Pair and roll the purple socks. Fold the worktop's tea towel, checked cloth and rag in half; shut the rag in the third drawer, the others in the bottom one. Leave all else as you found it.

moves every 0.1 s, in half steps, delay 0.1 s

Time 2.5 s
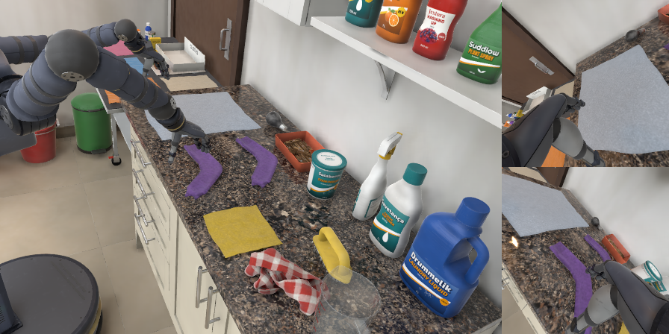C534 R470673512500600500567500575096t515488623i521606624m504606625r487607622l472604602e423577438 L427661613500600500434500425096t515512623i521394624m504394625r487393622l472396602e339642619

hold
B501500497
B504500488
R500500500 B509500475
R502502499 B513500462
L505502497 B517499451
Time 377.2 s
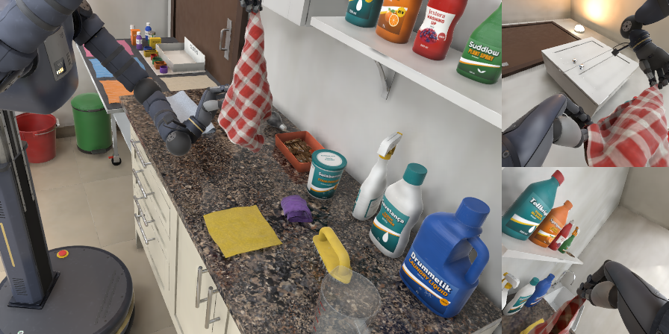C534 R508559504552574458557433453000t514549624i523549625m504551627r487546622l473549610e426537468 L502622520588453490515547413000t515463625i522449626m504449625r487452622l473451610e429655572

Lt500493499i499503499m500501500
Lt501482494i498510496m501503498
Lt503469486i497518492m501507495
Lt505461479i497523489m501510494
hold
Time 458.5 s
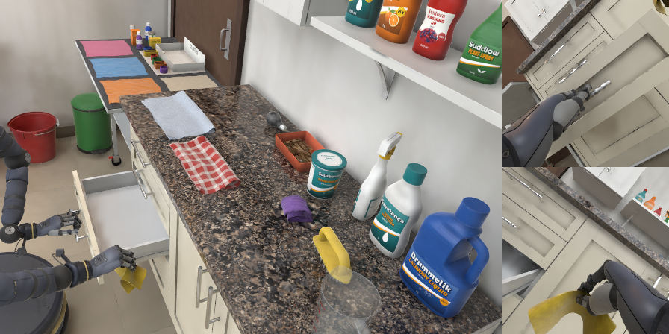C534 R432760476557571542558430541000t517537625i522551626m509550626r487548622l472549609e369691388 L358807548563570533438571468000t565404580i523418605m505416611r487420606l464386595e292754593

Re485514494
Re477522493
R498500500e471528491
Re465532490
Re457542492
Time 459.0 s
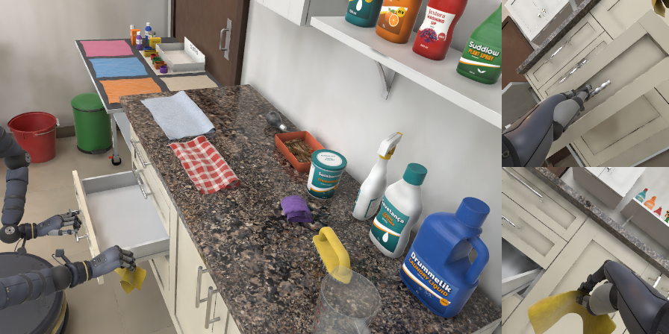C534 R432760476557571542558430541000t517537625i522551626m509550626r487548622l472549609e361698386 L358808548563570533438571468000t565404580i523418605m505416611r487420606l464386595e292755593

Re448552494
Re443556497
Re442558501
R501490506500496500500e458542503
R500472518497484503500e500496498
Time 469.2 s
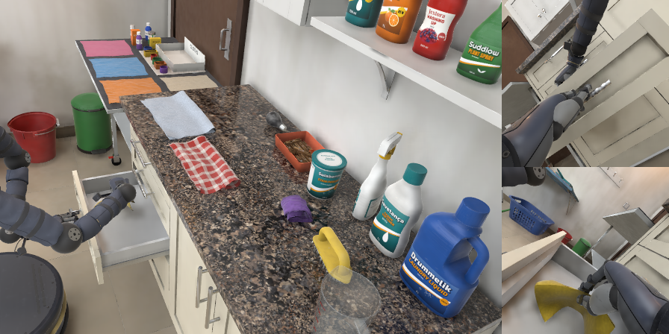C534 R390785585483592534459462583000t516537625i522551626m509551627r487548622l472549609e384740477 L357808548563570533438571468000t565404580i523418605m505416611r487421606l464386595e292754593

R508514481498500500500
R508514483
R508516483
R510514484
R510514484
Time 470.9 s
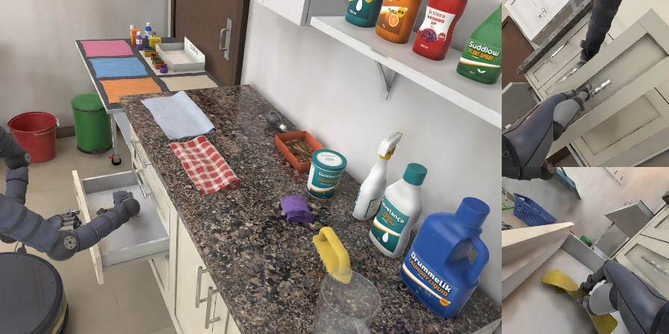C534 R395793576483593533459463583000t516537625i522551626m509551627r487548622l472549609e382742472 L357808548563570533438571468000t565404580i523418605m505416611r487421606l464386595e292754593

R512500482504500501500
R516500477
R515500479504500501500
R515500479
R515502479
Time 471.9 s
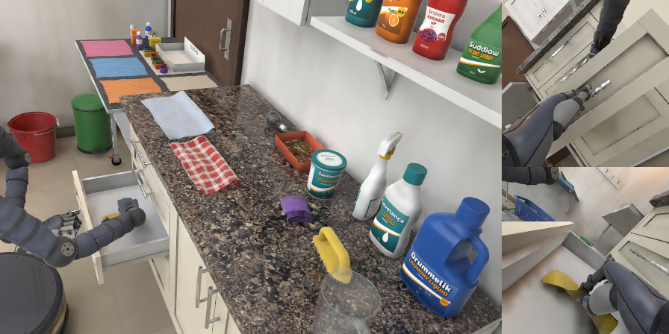C534 R403794565483592536460460582000t516537625i522551626m509551627r487548622l472549609e384742465 L357808548563570533438571468000t565404580i523418605m505416611r487421606l464386595e292754593

R517502481
R517504481
R515502481
R509500488
hold
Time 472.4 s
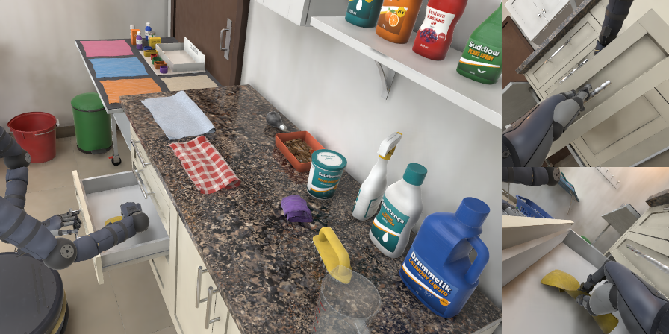C534 R407794561483592536459460582000t516537625i522551626m509551627r487548622l472549609e385741463 L357808548563570533438571468000t565404580i523418605m505416611r487421606l464386595e292754593

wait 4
R498500501
hold
hold
hold
R502492492498500500500
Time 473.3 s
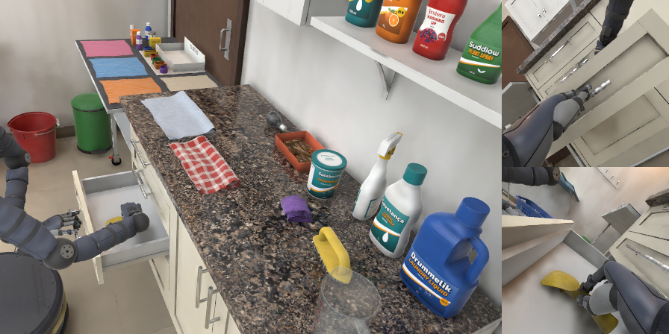C534 R407794561483592536459460582000t516537625i522551626m509551627r487548622l472549609e384741463 L357808548563570533438571468000t565404580i523418605m505416611r487421606l464386595e292754593

R506486485494500499500
R507484481493500496500
R507484481491500496500
R506482483487500493500
R506480485485500492500
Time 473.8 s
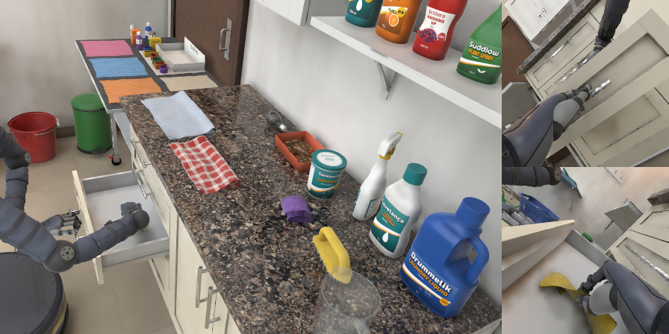C534 R408791556486595529458468585000t516537625i522551626m509551627r487548622l472549609e388738458 L357808548563570533438571468000t565404580i523418605m505416611r487421606l464386595e292754593

R503480486485500492500
R504482484485498492500
R502480484481498492500t504536482
R502478484478500489500
R501480488476500488500
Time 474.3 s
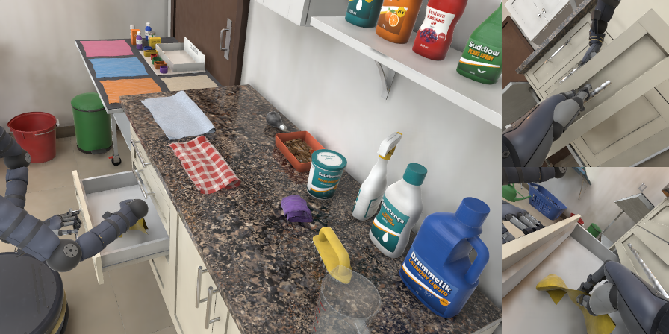C534 R409786552494599513456485589000t516537625i522551626m509551627r487548622l472549609e393733455 L357808548563570533438571468000t565404580i523418605m505416611r487421606l464386595e292754593

R500486492476500488500
R498494501478500489500
R494500509479500491500
R490504516479500491500
R487508522480500489500
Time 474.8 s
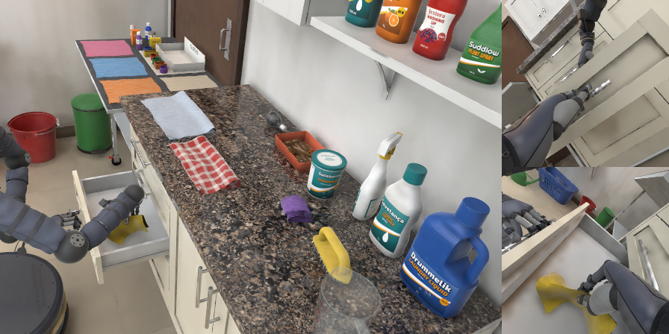C534 R409785552503600493456508589000t516538625i522551626m509551627r487548622l472549609e396728460 L357808548563570533438571468000t565404580i523418605m505416611r487421606l464386595e292754593

R483512529482500490500
R482516533483500492500
R489512522
R496502507497500497500
Rr500499499
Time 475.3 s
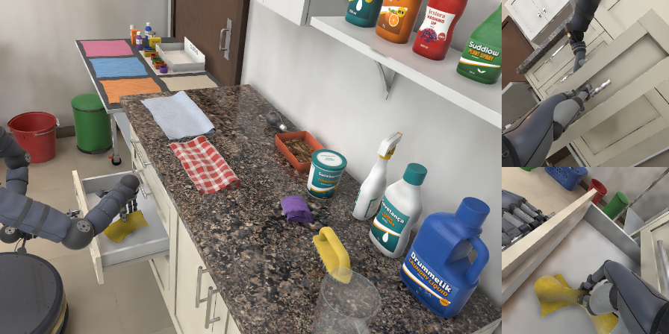C534 R406787557509598481457521588000t516538624i522551626m509551627r487548622l472549609e396727470 L357808548563570533438571468000t565404580i523418605m505416611r487421606l464386595e292754593

hold
hold
hold
hold
hold
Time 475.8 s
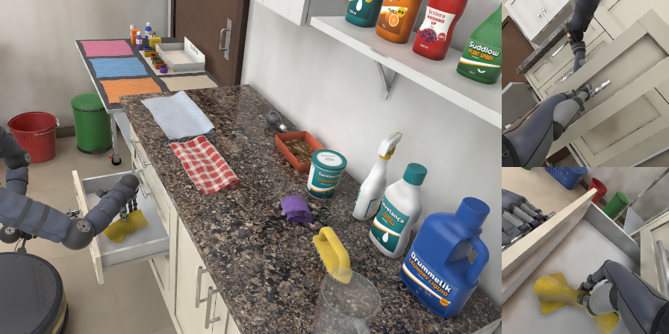C534 R406787557510598481457521588000t516538624i522551626m509551627r487548622l472549609e396727470 L357808548563570533438571468000t565404580i523418605m505416611r487421606l464386595e292754593

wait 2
R500498500
R501482496
R502464492
R505454489
R506456485
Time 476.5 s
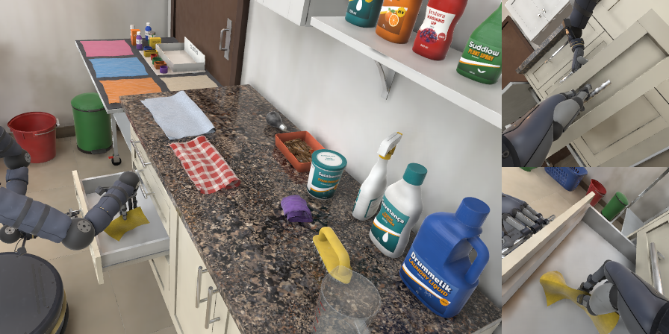C534 R407781555510598481457521588000t516538624i522551626m509551627r487548622l472549609e398724468 L357808548563570533438571468000t565404580i523418605m505416611r487421606l464386595e292754593

R507460481
R507462477
R510462474
R513462470500502500500
R515462464
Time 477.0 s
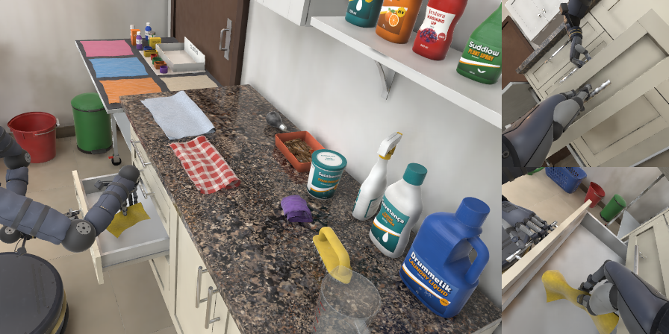C534 R409771549510598482457521588000t516538624i522551626m509551627r487548622l472549609e401720461 L357808548563570533438571468000t565404580i523418605m505416611r487421606l464386595e292754593

R516462457500502502500
R519464453500504502500
R520468451
R522474450
R524480450500502500500
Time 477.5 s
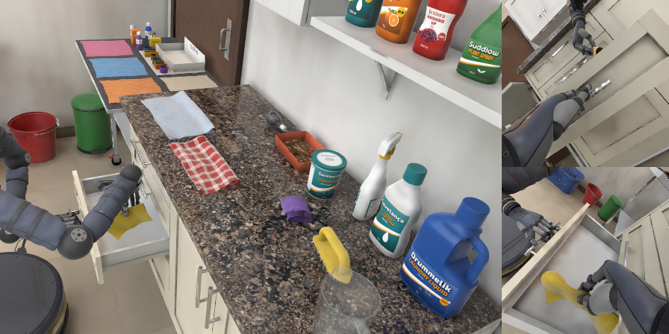C534 R414762538509598482459520589000t516538624i522551626m509551627r487548622l472549609e402717452 L357808548563570533438571468000t565404580i523418605m505416611r487421606l464386595e292754593

R524490448
R524496448
R529500445498500500500
R532500442
R533500440498500500500
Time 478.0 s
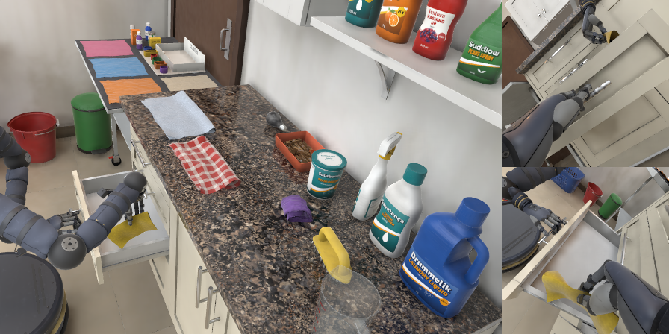C534 R422761522509598481460521589000t516538624i522551626m509551627r487548622l472549609e401713438 L357808548563570533438571468000t565404580i523418605m505416611r487421606l464386595e292754593

R533500440496500499500
R529500445
R526500451497500497500
R519500463
R512502476496500499500
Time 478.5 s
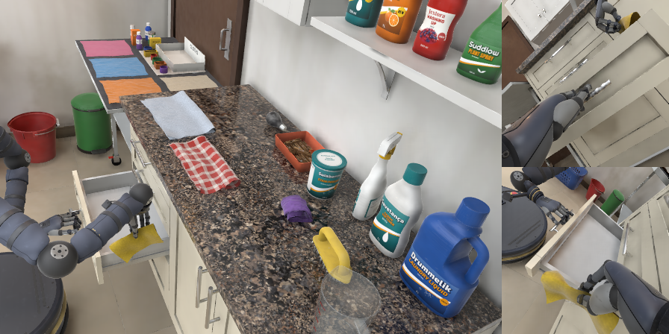C534 R429761508510597479460523589000t516538624i522551626m509551627r487548622l472549609e399711430 L357808548563570533438571468000t565404580i523418605m505416611r487421606l464386595e292754593

R507512487494500499500
R506526493493500496500
R502542499493500496500
R502550500493500496500
R502548500491500496500
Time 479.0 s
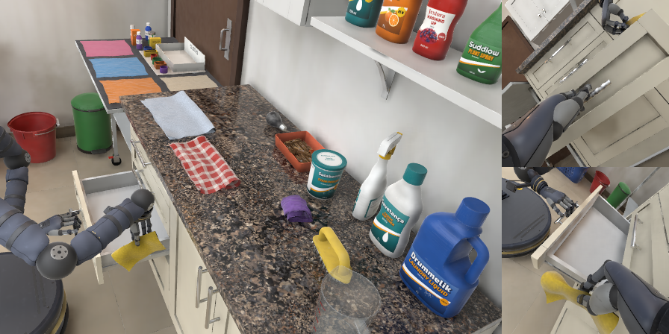C534 R431769506512596473461529587000t516538624i522551626m509551627r487548622l472549609e399713431 L357808548563570533438571468000t565404580i523418605m505416611r487421606l464386595e292754593

R501540502491500494500
R499526506493500494500
R496514509493500496500
R492508517493500496500
R488504524493500496500
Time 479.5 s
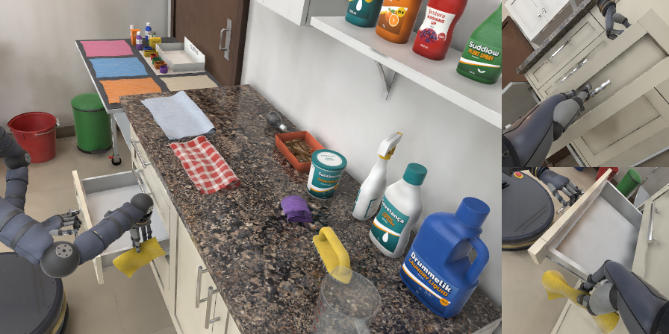C534 R431775508515593466462537585000t516538624i522551626m509551627r487548622l472549609e399715435 L357808548563570533438571468000t565404580i523418605m505416611r487421606l464386595e292754593

R484502533495498497500
R484504535493498496500
R481504537493498496500
R481504537493500496500
R482504533493500496500
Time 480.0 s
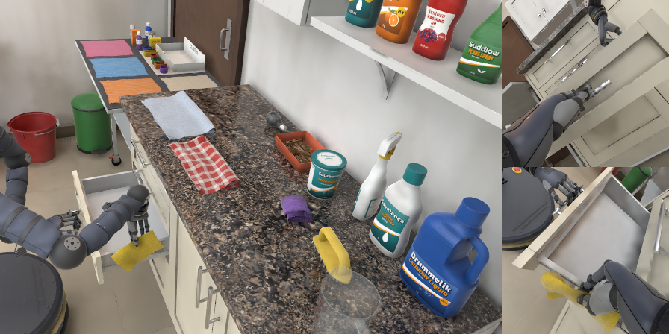C534 R427777516519590461462543582000t516538624i522551626m509551627r487548622l472549609e401717443 L357808548563570533438571468000t565404580i523418605m505416611r487421606l464386595e292754593

R484506531493498496500
R487508528493498496500
R488510524493498496500
R489512522493498496500
R489516522493498496500
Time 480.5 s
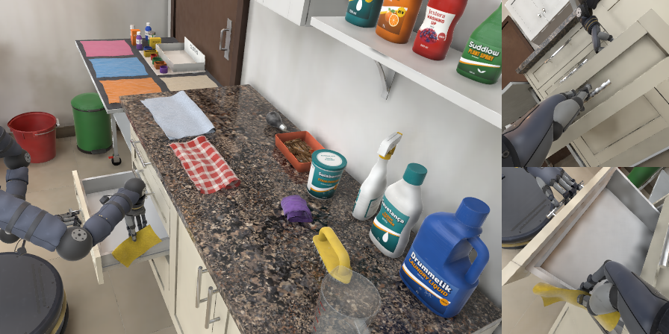C534 R423779524522587455463550578000t516538624i522551626m509551627r487548622l472549609e402718452 L357808548563570533438571468000t565404580i523418605m505416611r487421606l464386595e292754593

R489518520491498496500
R490516518493500496500
R493512511495500497500
hold
hold
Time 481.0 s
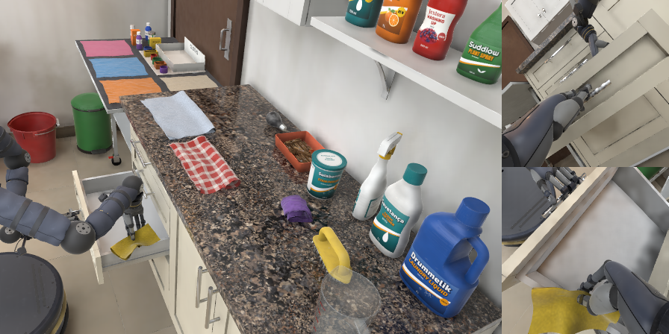C534 R421783528525583450463556574000t515538624i522551626m509551627r487548622l472549609e401720460 L357808548563570533438571468000t565404580i523418605m505416611r487421606l464386595e292754593

hold
hold
hold
R500500500
R502508500500508500500
R502518500500516500500
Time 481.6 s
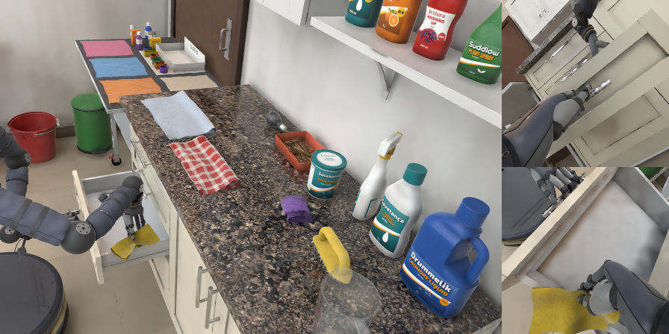C534 R421783528525583450464556574000t515538624i522551626m509551627r487548622l472549609e401720460 L357808548563570533438571468000t565404580i523418605m505416611r487421606l464386595e292754593

R500524500498520500500
R500522500498518500500
R500522500498516500500
R500522502498512500500
R500524502499510498500
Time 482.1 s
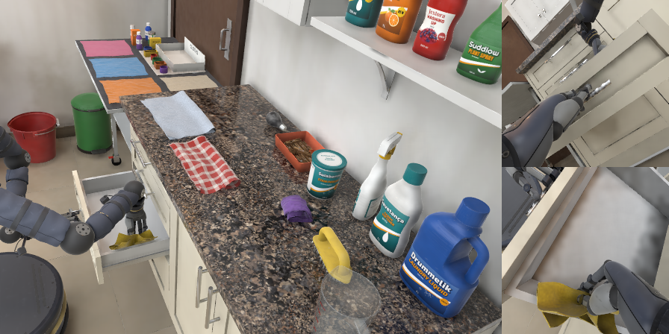C534 R421789528516582445476557578000t516538624i522551626m509551627r487548622l472549609e400722461 L357808548563570533438571468000t565404580i523418605m505416611r487421606l464386595e292754593

R500522502499510498500
R499522504498508500500
R499520506498506500500 Lr500501500
R496520507 Lr500501500
R494518509498502500500 Lr500500499
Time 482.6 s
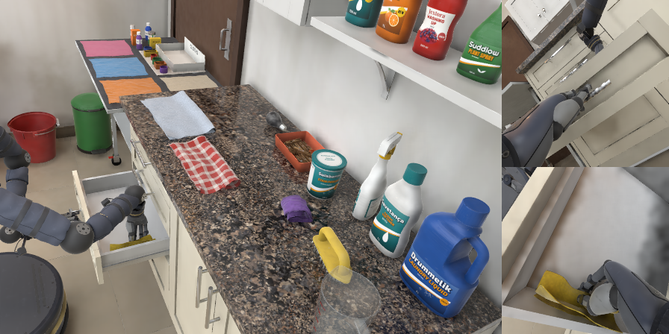C534 R421795529513581442483559579000t516538624i522551626m509551627r487548622l472549609e398725465 L357808548563570533438571468000t565404580i523418605m505416611r487421606l464386595e292754593

R493518513496500499500 Lr500500499
R490516516496500499500
R490512516496500499500 Lr500501500
R490508518
R492504519
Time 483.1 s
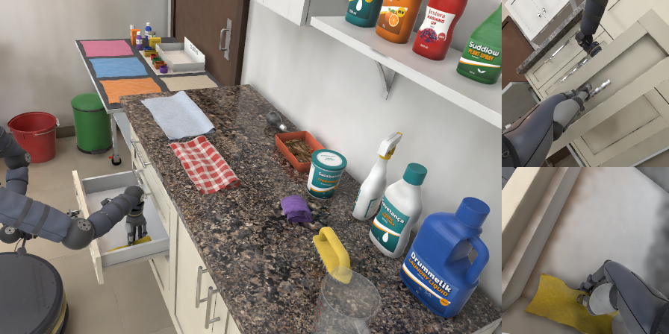C534 R419799532513579440483562577000t516538624i522551626m509551627r487548622l472549609e396726470 L357808548563570533438571468000t565404580i523418605m505416611r487420606l464386595e292754593

R490502518
R490502516
R490502518500498498500
R490502518
R489502520500498500500
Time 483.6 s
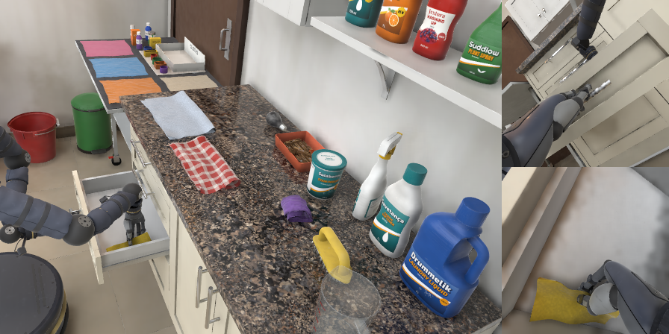C534 R416800538514579440483562577000t516538624i522551626m509551627r487548622l472549609e395727475 L357808548563570533438571468000t565404580i523418605m505416611r487421606l464386595e292754593

R489502520
R489500520500498500500
R487500520
R487500520500498500500
R489500522500498500500
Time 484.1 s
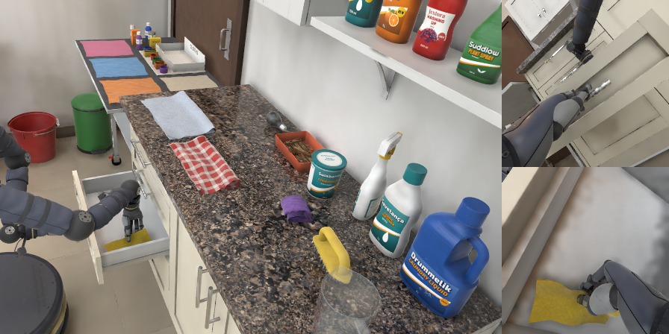C534 R413800543514579440481562577000t516538624i522551626m509551627r487548622l472549609e393727480 L357808548563570533438571468000t565404580i523418605m505416611r487421606l464386595e292754593

R489498522
R493498513500498500500
R497500503
hold
hold
R498498501502500500500t504534482l500501501
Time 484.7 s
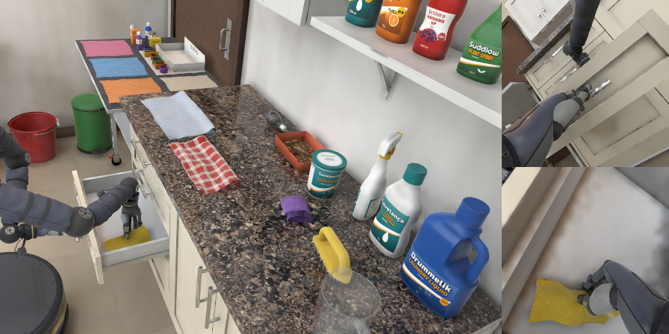C534 R411800546515579440480562576000t516538624i522551626m509551627r487548622l472549609e392727483 L357808548563570533438571468000t565404580i523418605m505416611r487421606l464386595e292754593

R497498503504500501500t502521490i498493497m496497496r499508501l497508502
R499498504506500501500t500494500i501513501m496514500r499520502l497520503
R500496502508500502500t499474501i500529500m496529500r499530501l500532500
R500496502510500502500t500468501i500531499m498525500r500526499
R498496501510500502500t500475500i499521499m499515499r502516498
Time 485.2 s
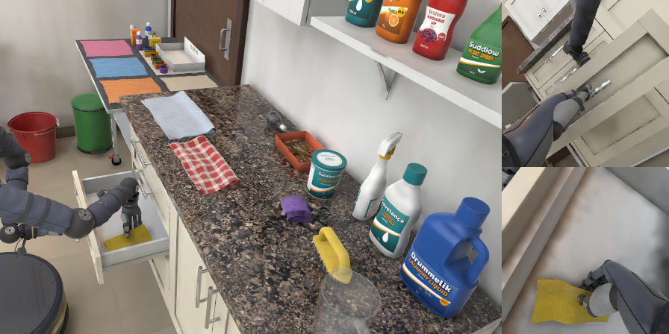C534 R411800547514581444480558579014t515534624i522562627m505563626r486566624l469567612e393728482 L357808548563570533438571468000t565404580i523418605m505416611r487421606l464386595e292754593

R498500501510500502500t500491499i499516499m499513499r501509498l502508498
R497502503510500502500i499514499m499513499r501504499l501504499
R497502503508500502500i500514499m499513499
R497502505508500502500i500513499m500511500
R496502507509500504500i500512500
